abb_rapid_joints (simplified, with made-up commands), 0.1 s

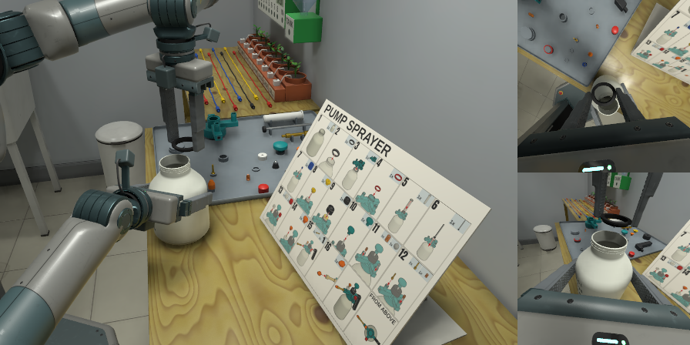R joints 57 23 -77 118 -116 37 -2, 455 188 94, 0 91 -42, 100 0 0, 117. L joints 106 50 -93 128 104 -91 150, 463 226 201, 0 0 -100, 95 -31 0, 59. Torso joints 630. Base. Camera 836 -485 593, -25 82 -51, 96 29 0
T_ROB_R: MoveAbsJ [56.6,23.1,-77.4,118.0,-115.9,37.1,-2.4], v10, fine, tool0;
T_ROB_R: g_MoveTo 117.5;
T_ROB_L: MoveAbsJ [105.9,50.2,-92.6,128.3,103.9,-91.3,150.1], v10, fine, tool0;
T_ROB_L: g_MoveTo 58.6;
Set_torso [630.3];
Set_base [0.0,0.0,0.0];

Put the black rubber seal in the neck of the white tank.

T_ROB_R: MoveAbsJ [56.6,23.1,-77.5,117.9,-115.8,37.0,-2.4], v20, fine, tool0;
T_ROB_R: g_MoveTo 107.5;
T_ROB_L: MoveAbsJ [105.4,49.7,-92.8,128.0,103.2,-90.6,151.1], v50, fine, tool0;
T_ROB_L: g_MoveTo 54.0;
